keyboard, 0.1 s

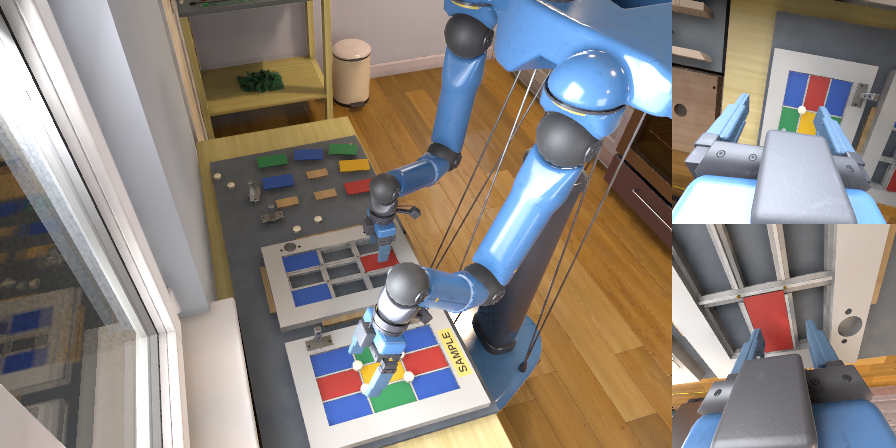R 103 1093 952, -2 100 -1, -28 0 96, 61. L 43 934 501, -32 92 -23, -29 14 95, 94. Base. Camera 1152, -1 72 69, 100 1 0

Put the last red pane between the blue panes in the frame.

R> a4 r4 w26 j1 z10
